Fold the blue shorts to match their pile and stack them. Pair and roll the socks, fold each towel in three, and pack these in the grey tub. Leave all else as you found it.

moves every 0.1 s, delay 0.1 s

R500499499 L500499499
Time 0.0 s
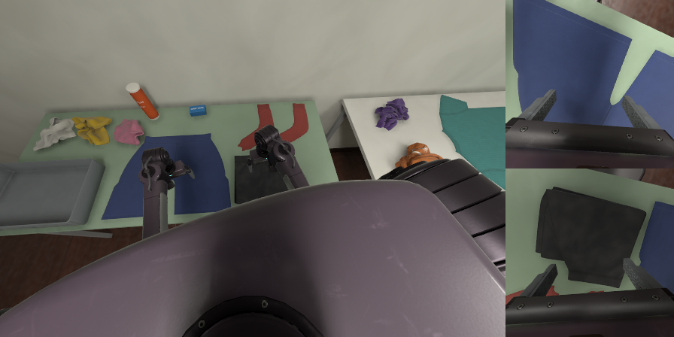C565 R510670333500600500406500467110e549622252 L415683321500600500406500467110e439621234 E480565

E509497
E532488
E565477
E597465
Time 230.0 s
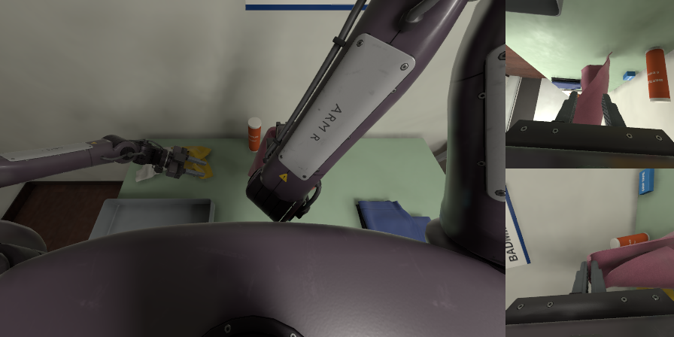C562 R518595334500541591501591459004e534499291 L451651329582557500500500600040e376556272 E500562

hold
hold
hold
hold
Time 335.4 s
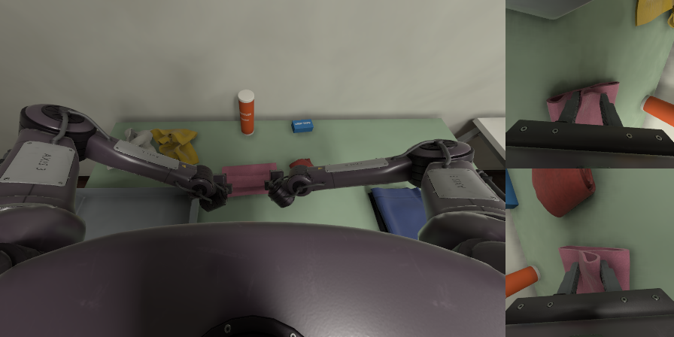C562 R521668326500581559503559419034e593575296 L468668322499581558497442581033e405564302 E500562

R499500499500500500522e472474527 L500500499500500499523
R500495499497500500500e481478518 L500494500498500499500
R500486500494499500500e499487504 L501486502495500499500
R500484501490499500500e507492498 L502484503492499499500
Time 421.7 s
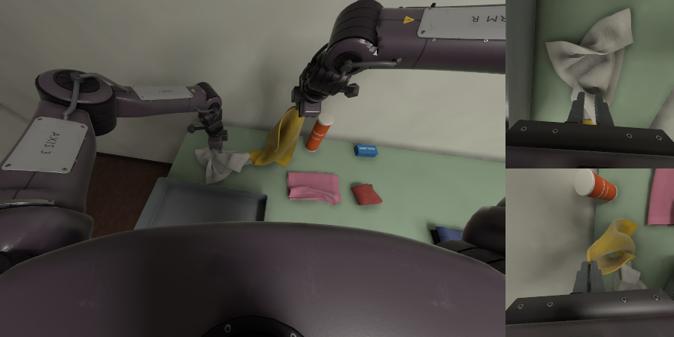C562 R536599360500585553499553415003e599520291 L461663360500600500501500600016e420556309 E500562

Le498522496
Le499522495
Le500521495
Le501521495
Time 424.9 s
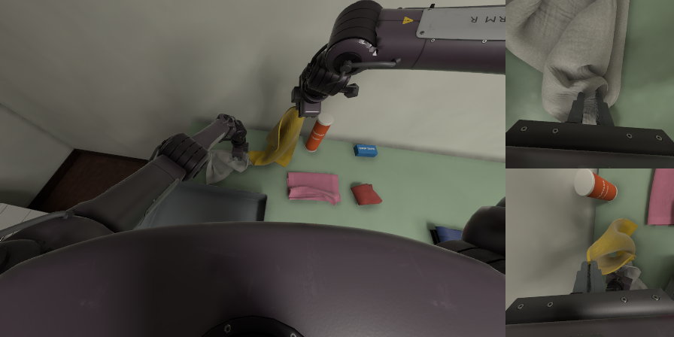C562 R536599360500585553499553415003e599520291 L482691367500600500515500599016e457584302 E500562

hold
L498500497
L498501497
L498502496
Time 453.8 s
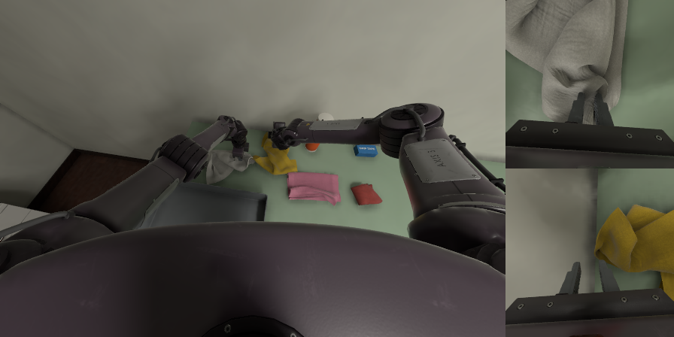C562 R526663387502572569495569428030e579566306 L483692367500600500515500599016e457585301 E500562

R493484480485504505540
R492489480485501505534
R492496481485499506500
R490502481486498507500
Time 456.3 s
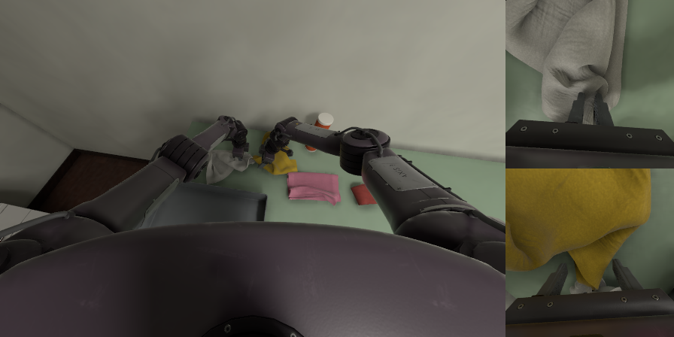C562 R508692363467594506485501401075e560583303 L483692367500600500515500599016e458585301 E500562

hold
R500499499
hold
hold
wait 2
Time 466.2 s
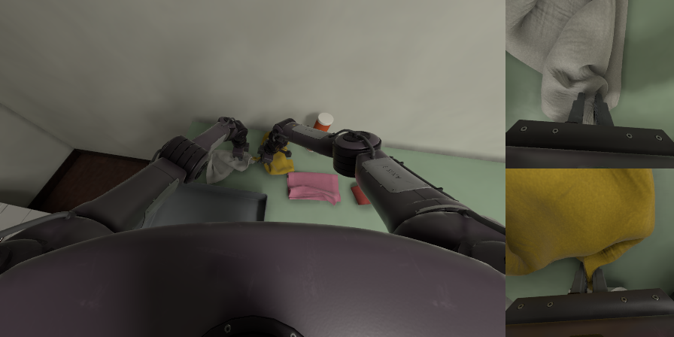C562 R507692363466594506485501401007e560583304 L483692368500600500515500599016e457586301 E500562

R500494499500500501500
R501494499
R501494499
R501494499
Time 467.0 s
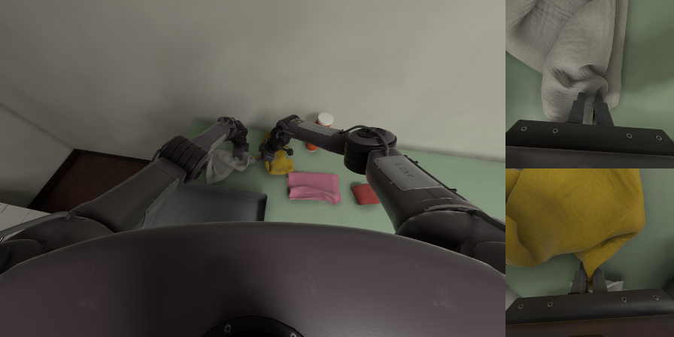C562 R508687363465593507485501401007e566581304 L483692368500600500515500599016e457586301 E500562

R501494500
R501494499500499501500
R501494499
R501494499
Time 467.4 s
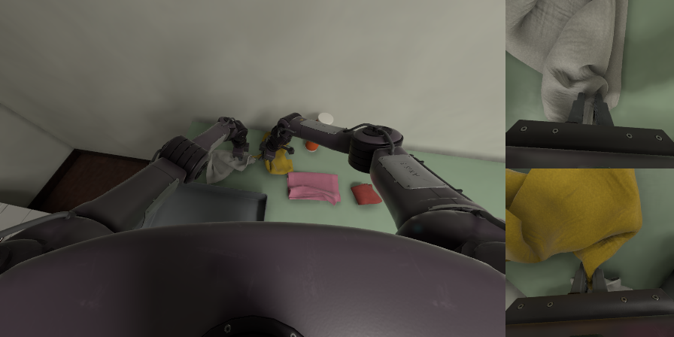C562 R508685363464593506485501401007e568580304 L483692368500600500515500599016e457586301 E500562

R501494499
R502494499
R502494499500500501500
R503494499 L496505495
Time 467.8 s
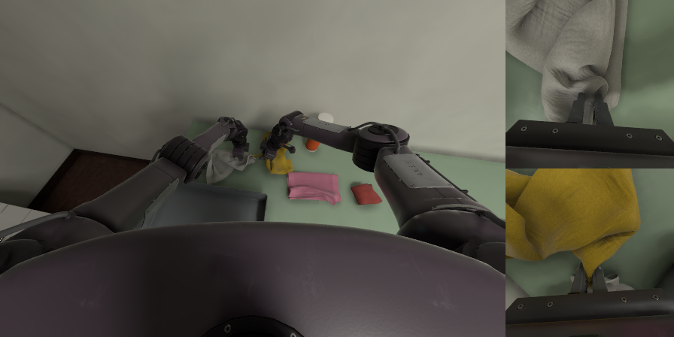C562 R509682362463593506486501401007e571579304 L483692368500600500515500599016e458586301 E500562

R503494499
R502493499
R503493500501501501500
R504493500
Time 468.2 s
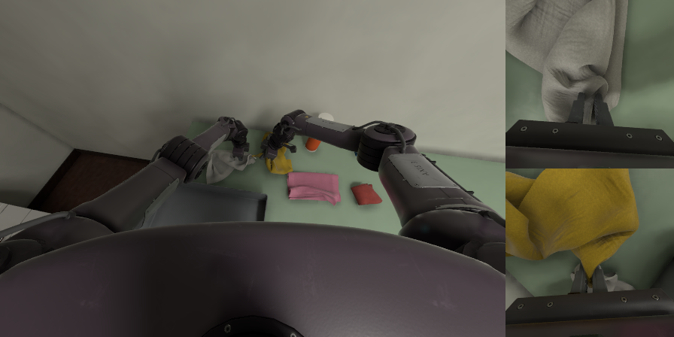C562 R509680362462592507486501401007e573578304 L483692368500600500515500599016e458586301 E500562

R505493499
R505493499500500500500
R505493500
R505493500
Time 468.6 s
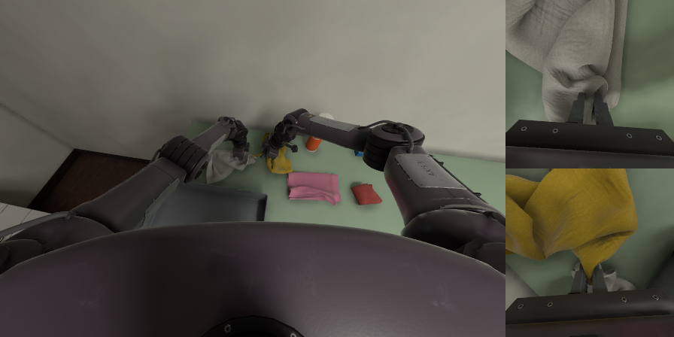C562 R510678362462592507485502401007e576577303 L483692368500600500515500599015e458586301 E500562

R505493499500500500500
R506492499500500501500
R507492500
R506492499
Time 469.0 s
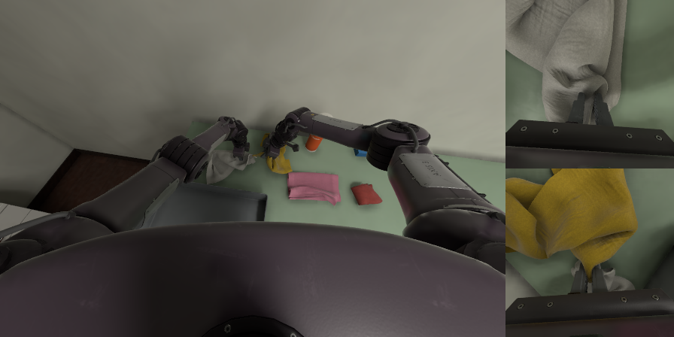C562 R511676361460592507485502401007e578576303 L484692368500600500515500599015e458586301 E500562

R507493499
R507493500
R508493499500501500500
R508492499
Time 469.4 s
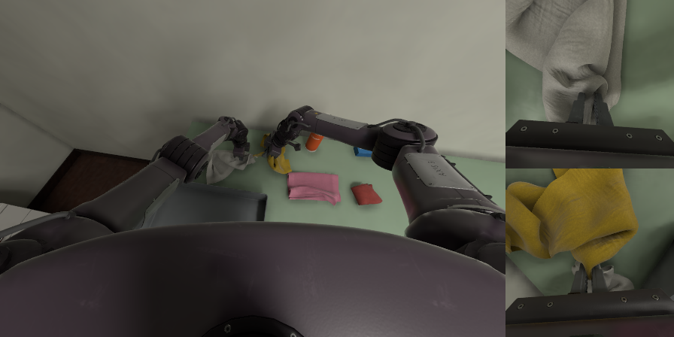C562 R512674361460591507486502401007e580575302 L484692368501600500515500599015e458586301 E500562

R509492499
R509492500 L491507494
R510492500500500500500
R510492499 L490506494
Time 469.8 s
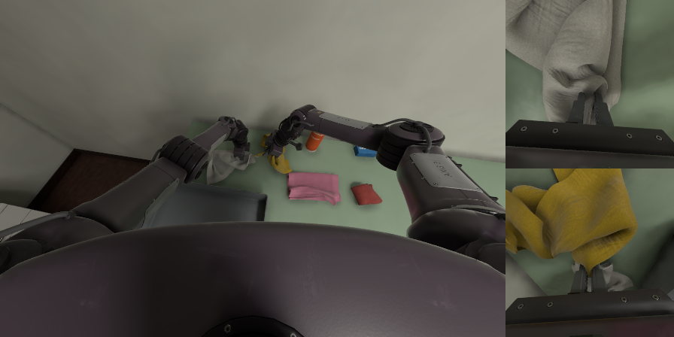C562 R513672361459591507485501401007e582575302 L484692368501600500515500599015e458586301 E500562

R510492499
R510491500
R509492500
R508492499
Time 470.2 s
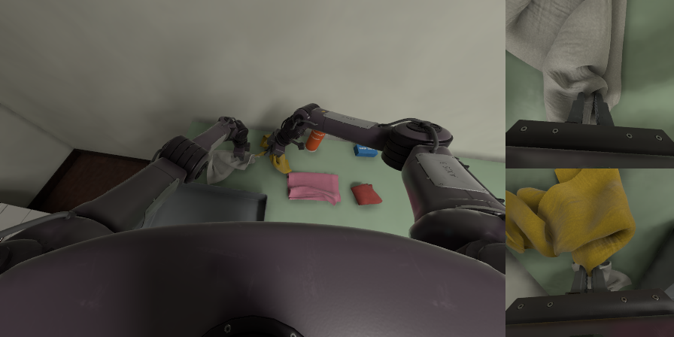C562 R515670360458591507486501401007e585574301 L484692367501600500515500599016e457586301 E500562

R508492499 L490506494
R508492500500501500500
R508493500
hold
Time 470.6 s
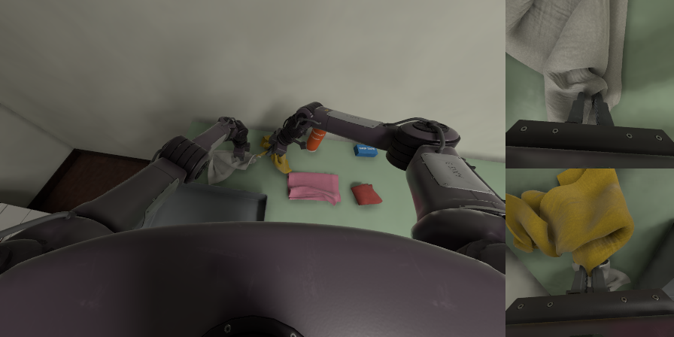C562 R516668360457590507485501401007e587573300 L485692367502600500515500599016e458586301 E500562

hold
R506495501
hold
L489508494
L489509494
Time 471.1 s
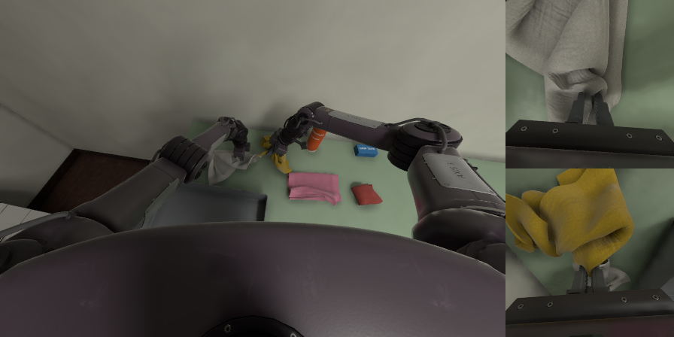C562 R516668360457590507485501401007e587573300 L485692368502600499515500599016e458586301 E500562

L489509494
L489510494
hold
L489510494
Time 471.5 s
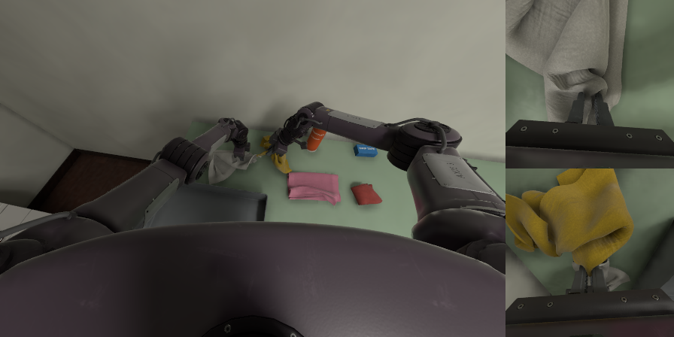C562 R516668360457590507485501401007e587573301 L485693368502600499515500599016e458586301 E500562

hold
hold
hold
R507495501
R509494501
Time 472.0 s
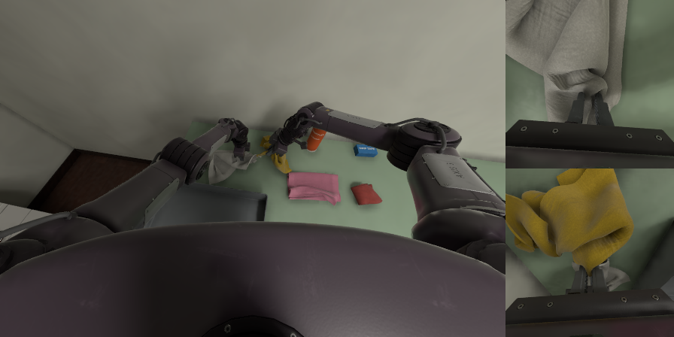C562 R516668360457590507485501401007e587573301 L485693368502600499515500599016e458587301 E500562

R510492501
R511492500
R512492500
R508493500
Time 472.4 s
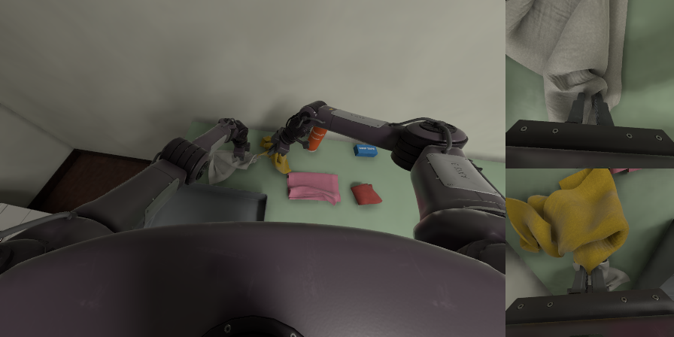C562 R518667360457590507485501401006e588572300 L484693368502600499515500599016e457587301 E500562

R507493500
R507493500
R508492500
R509492500e505492500
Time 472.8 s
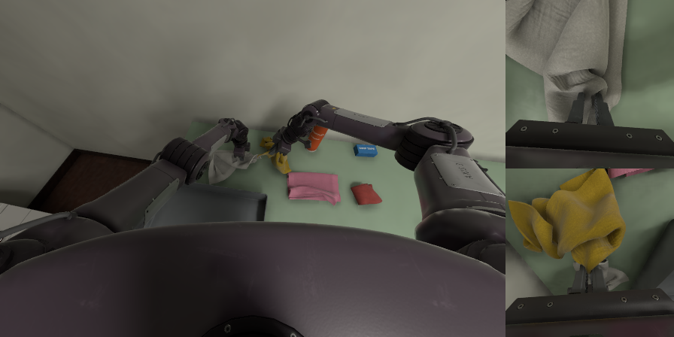C562 R520665359457590507485501401006e590571300 L485693368502600499515500599016e458587301 E500562

R510492500
R509492500
R509493500500500499500
R509493500
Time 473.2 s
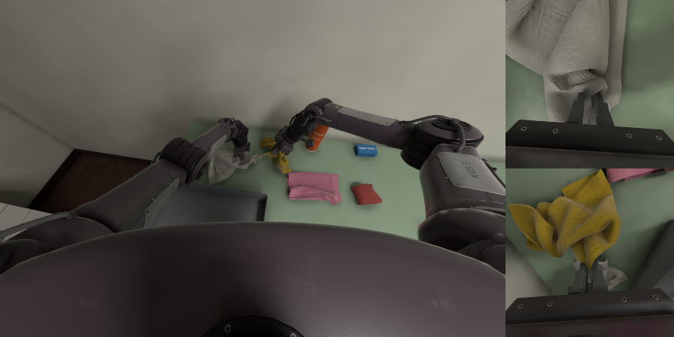C562 R521664359457590507486501401007e592570299 L485692368502600499515500599016e458586301 E500562

R509493500
hold
hold
hold
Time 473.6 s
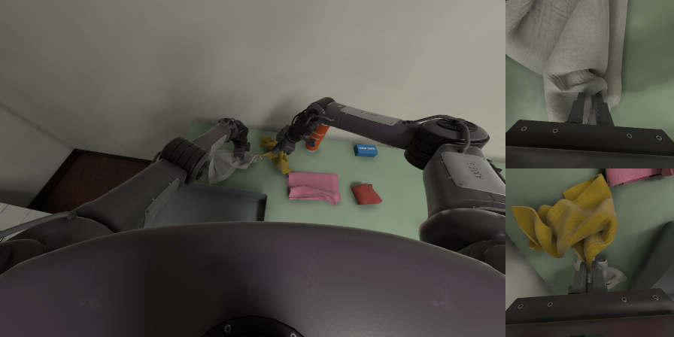C562 R522663359457590507486501401007e593569299 L484693368502600500515500599016e457586301 E500562

hold
L489510494
hold
hold
hold
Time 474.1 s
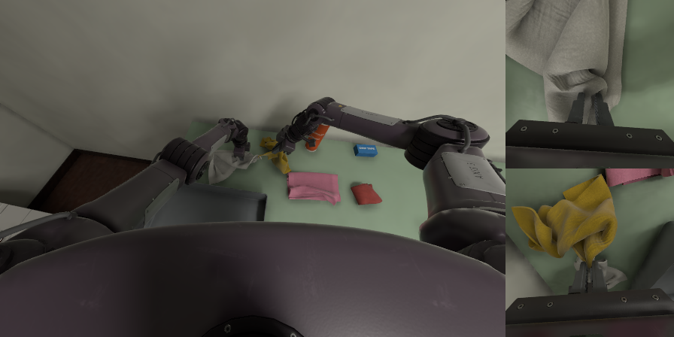C562 R522663359457590507486501401007e593569299 L484693368502600499515500599016e457587301 E500562

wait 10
R501501501500501498500
R498507502500501497500
R494513503500501496500
R491517503500501496500 L489510494
R490520503499500497500
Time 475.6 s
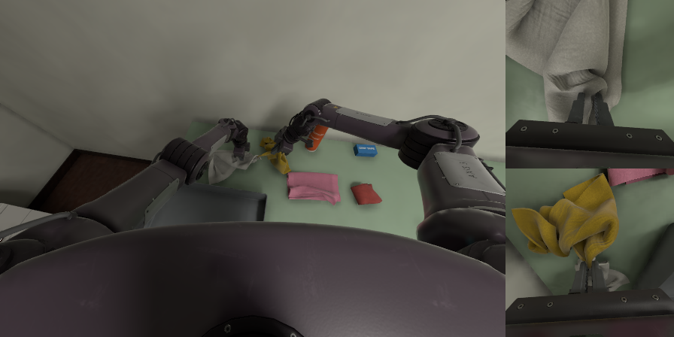C562 R520667360460591508485502401007e587572301 L484693369501600500515500599016e457587301 E500562

R490521502499500497500 L490510493
R492521502500500497500
R494522501500500497500
R496522501 L491510493
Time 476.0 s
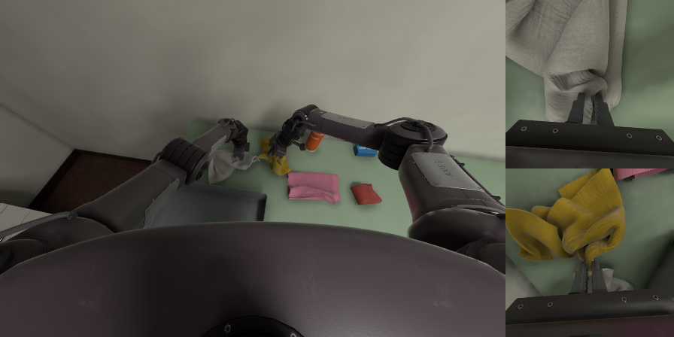C562 R517677361464593507485502401007e579576303 L484693369501600500515500599016e457587301 E500562

R497522501500501498500
R498523501500501498500
R497522501500500498500
R498518500
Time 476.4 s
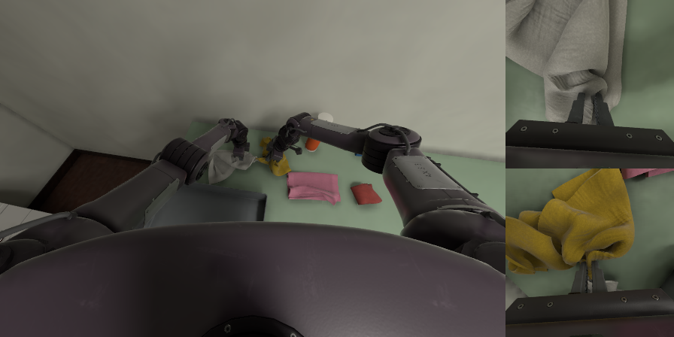C562 R516687362466594507484501401007e571581303 L484693369501600500515500599016e457587301 E500562

R499512500500500499500 L491511493
R500506500
hold
hold
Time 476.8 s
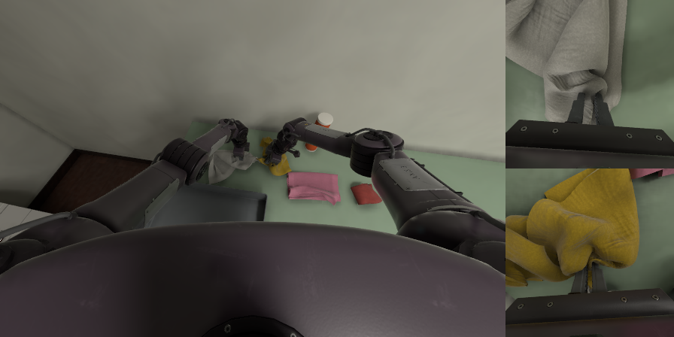C562 R516691362467594507484501401007e569583303 L484693369501600500515500599016e457587301 E500562

hold
R499501500500500500534
hold
hold
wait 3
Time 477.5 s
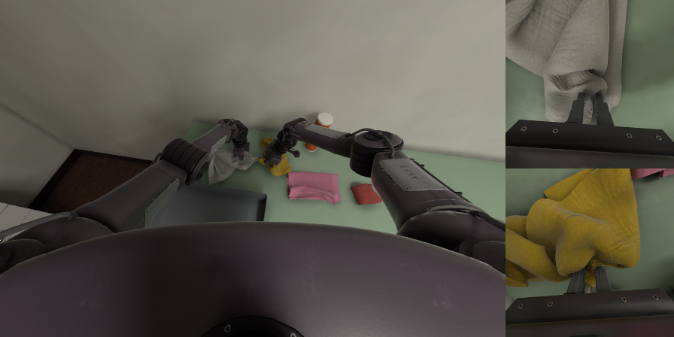C562 R516691362467594507484501401029e568583303 L484693369501600500515500599016e457587301 E500562

hold
hold
hold
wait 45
R499501501
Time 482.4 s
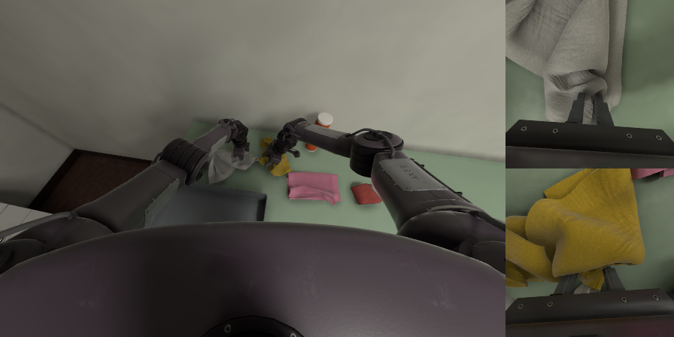C562 R516691362467594507484501401041e568583303 L484693369501600500515500599016e457587301 E500562

hold
hold
hold
R496495500500500500519
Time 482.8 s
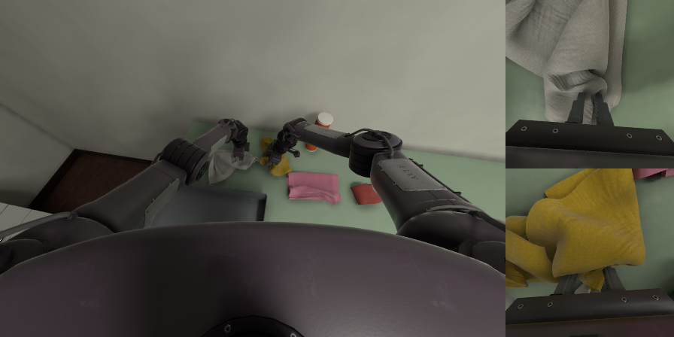C562 R516691362467594507484501401041e568583303 L484693369501600500515500599016e457587301 E500562

R493489500
R491483501
R490481500
R491484499
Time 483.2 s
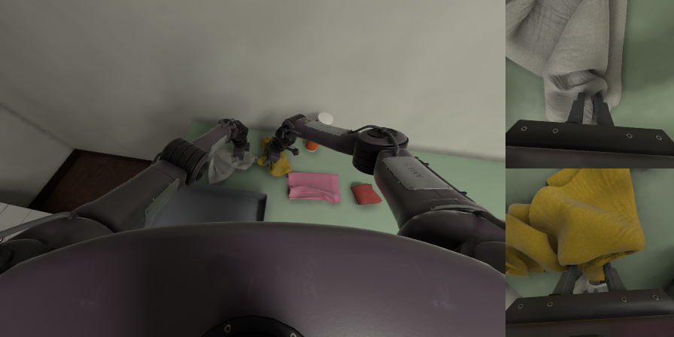C562 R513685362467594507484502401057e570580304 L484693369501600500515500599016e457587301 E500562

R493488500e500492504
hold
R498498500
hold
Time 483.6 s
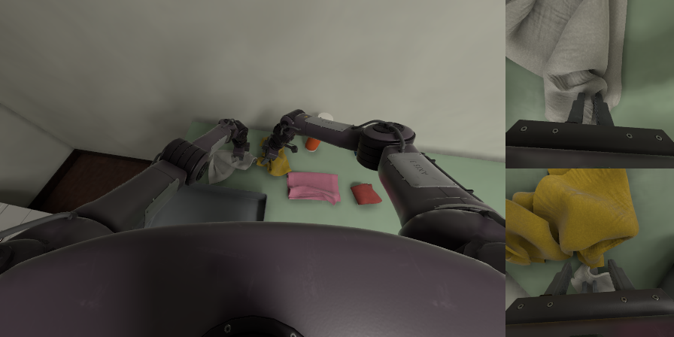C562 R511682362467594507484502401060e571578305 L484693369501600500515500599016e457587301 E500562

hold
R495502497499500500469
R491503493499501499500
R487505491499501498500
R486507491499502498500
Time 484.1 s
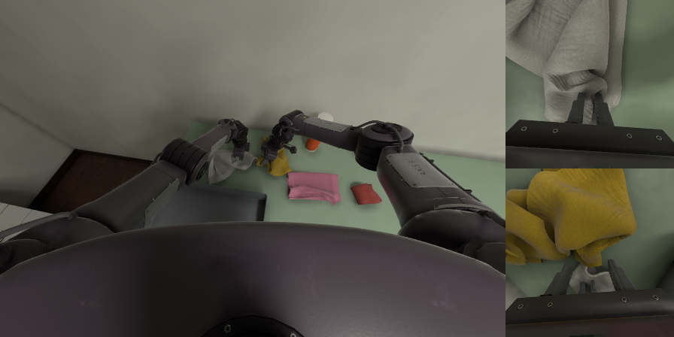C562 R509683360468595506483501401060e569579305 L484693369501600500515500599016e457587301 E500562

R488510493
R492512496
R495515499
R496516501
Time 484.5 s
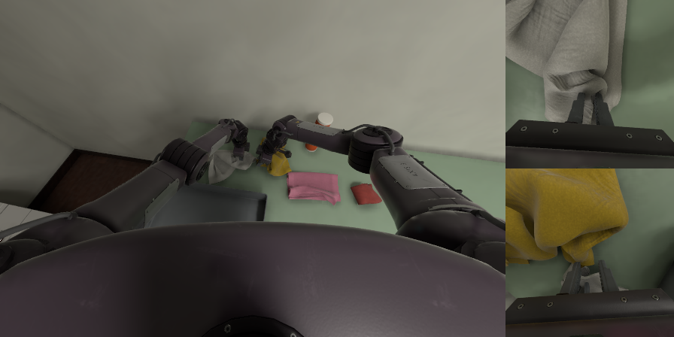C562 R505687358469595506482500402029e565582304 L484693369501600500515500599016e457587301 E500562

R497514501
R498510500
R499505500
hold
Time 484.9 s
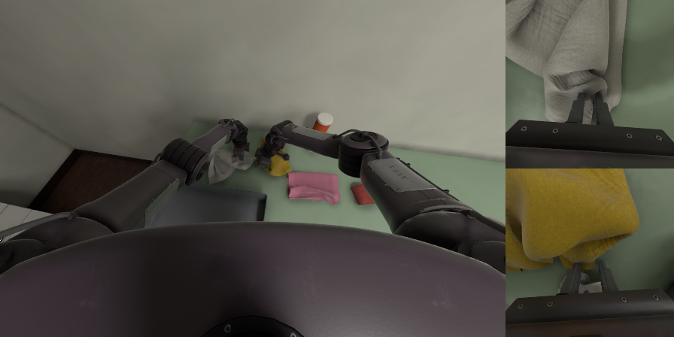C562 R504692358469595506482500402029e561584304 L484693369501600500515500599016e457587301 E500562

hold
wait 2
R499501500499500500472
hold
hold
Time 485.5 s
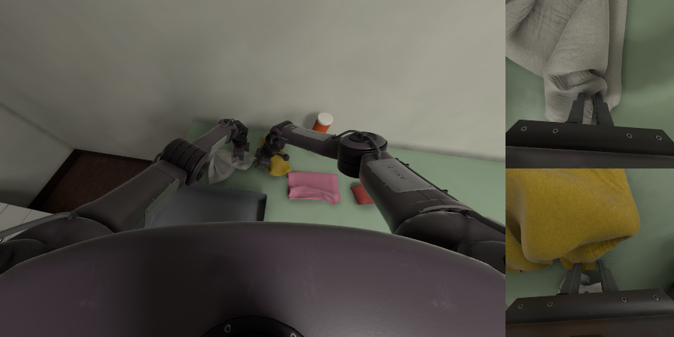C562 R504692358469595505482500402028e561584304 L484693369501600500515500599016e457587301 E500562

R499501499
hold
hold
R500502499500500499500
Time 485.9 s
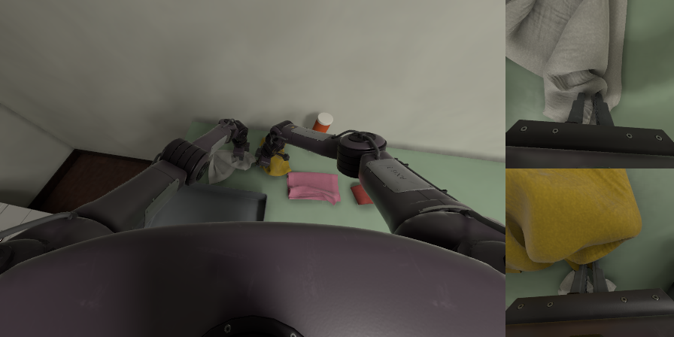C562 R504692359469595506482500402004e561584304 L484693369501600500515500599016e457587301 E500562

hold
R500503498
hold
hold
R500499498
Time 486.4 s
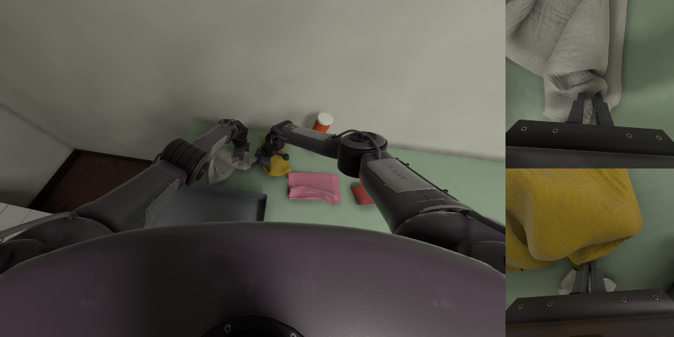C562 R504692359469595506482500402004e561584304 L484693369501600500515500599016e457587301 E500562

R501494498
R502490498499501500500
R503487497499502501500
R503486497499502502500
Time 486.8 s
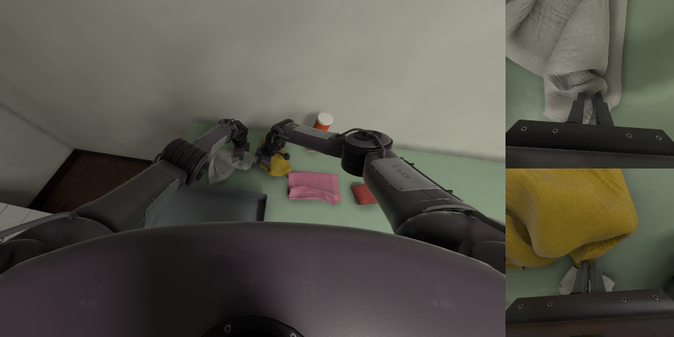C562 R505689358469595506481500402003e566582304 L484693369501600500515500599016e457587301 E500562

R503487497499502502500
R504489495499503502500
R505491493499505503500
R507492492498507504500
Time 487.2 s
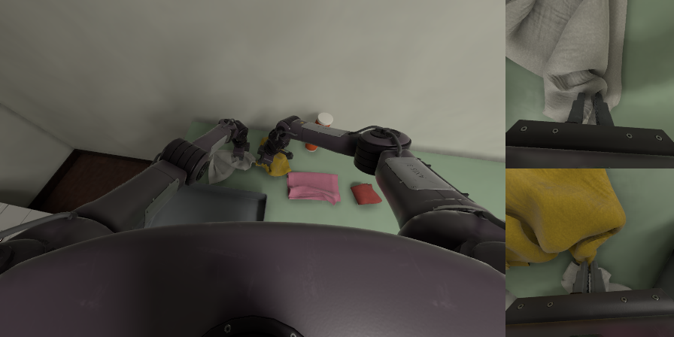C562 R507683356466594506477498403003e575581303 L484693369501600500515500599016e457587301 E500562

R507493490497507504500
R505495491498506504500
R504498494499505503500
R502499497
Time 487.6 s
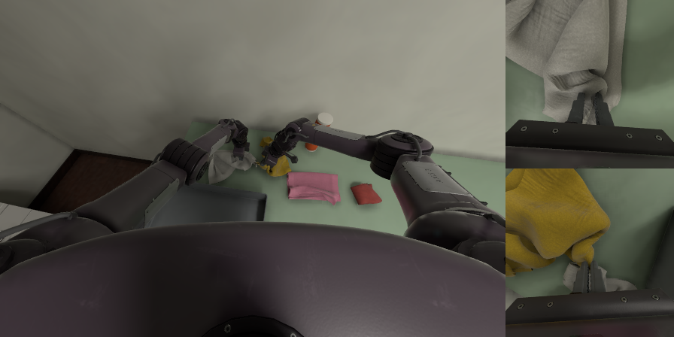C562 R510681352461592507468493406003e583581299 L483693369501600500515500599016e457587301 E500562

R500500499499501500500
hold
hold
hold
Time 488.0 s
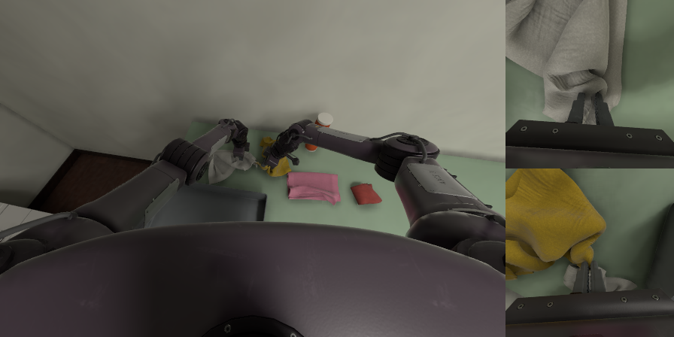C562 R511681351460592507466492406003e583582299 L484693369501600500515500599016e457587301 E500562

hold
R500500499
R501499498500501500500
R502499497
R502498497499501501500
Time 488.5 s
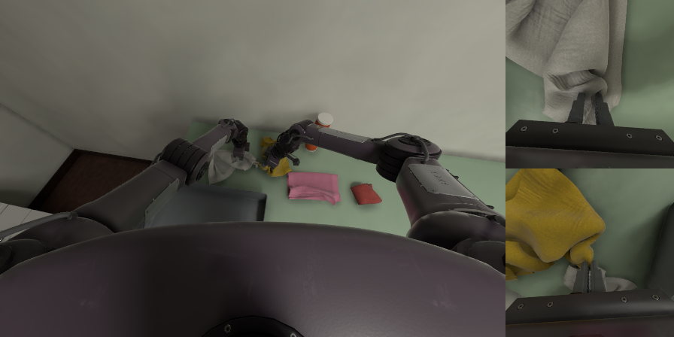C562 R511680351460591507466492406003e584581298 L484693369501600500515500599016e457587301 E500562

R503498497e504496500
R503498497500501500500
R502498497500501500500
R503498496499501500500
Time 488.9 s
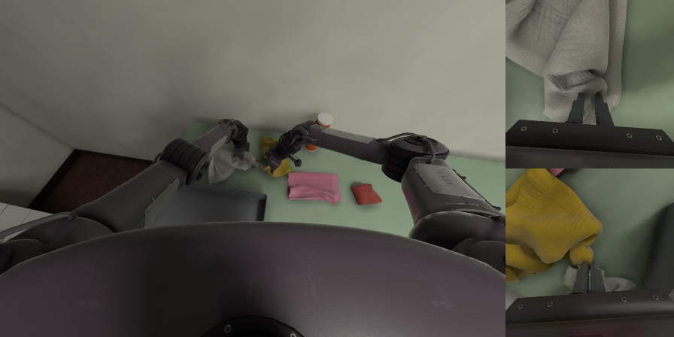C562 R513679349459591508464492407003e587580297 L484693369501600500515500599016e457587301 E500562

R504498496499501500500
R504498496499501500500
R504498496499501500500
R504498495499501500500
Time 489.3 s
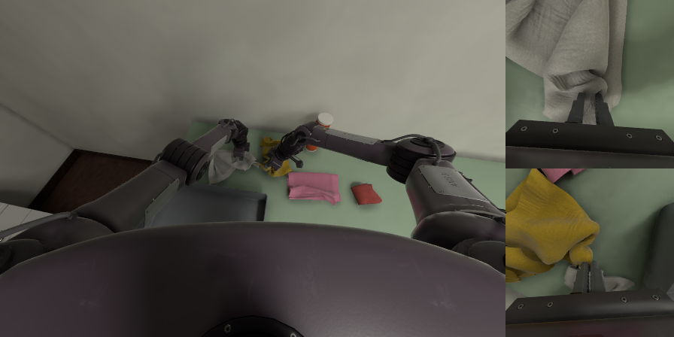C562 R514678348458591508463491407003e589580296 L484693369501600500515500599016e457587301 E500562

R505498495499502500500
R506498495
R506498494
R507498494499501499500
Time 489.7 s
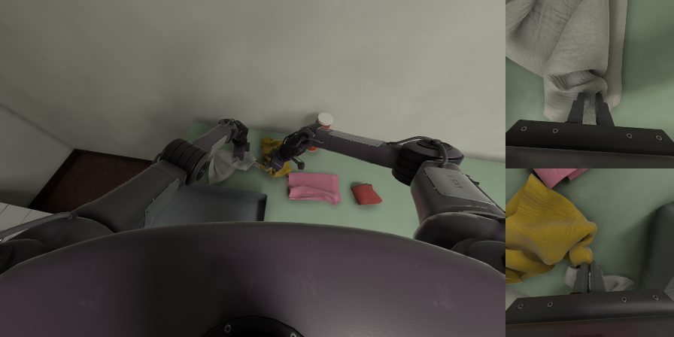C562 R515678347457590509462491408003e592580294 L484693369501600500515500599017e457587301 E500562

R507497494498501499500
R508498494498501499500
R509498493498501499500 L491510493
R509498492
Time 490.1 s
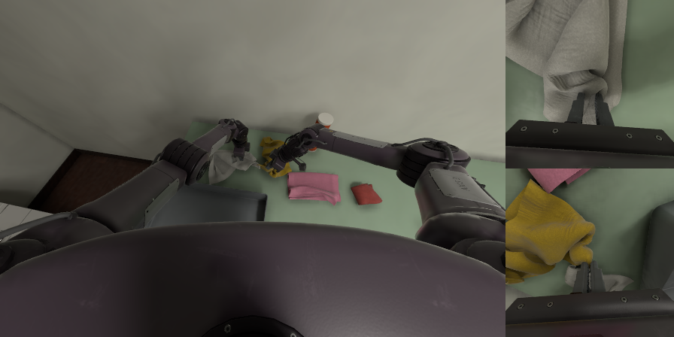C562 R517677345456590509460490409003e595580293 L484693368501600499515500599017e458587301 E500562

R509497493498500499500
hold
hold
hold
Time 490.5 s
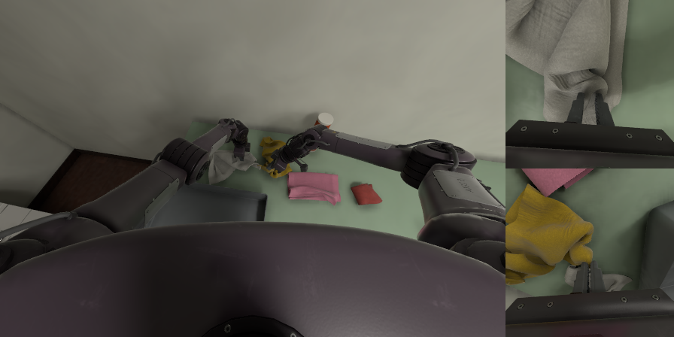C562 R517676345456589509460489409003e596580292 L485693368502600499515501599017e458587301 E500562

R507499495
R508499495
R509499494
R510498493 L489510495
R511497493
R512497493
